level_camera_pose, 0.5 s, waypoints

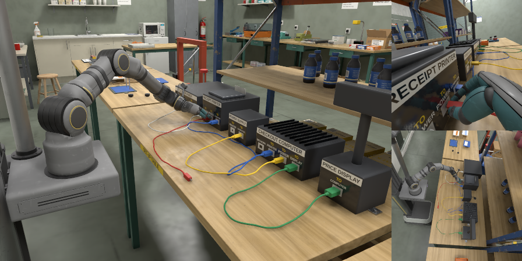R 51 400 1236, 74 59 32, 44 -6 -90, 0, tips 8 31 103, 13 49 105, 6 38 53. Base. Camera 444, 0 35 94, 100 0 0
R513600559574559532544494410000t500500500i500500500m500500500 B500500500

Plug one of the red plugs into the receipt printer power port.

R514601560574558534546494411000t508523489i505475487
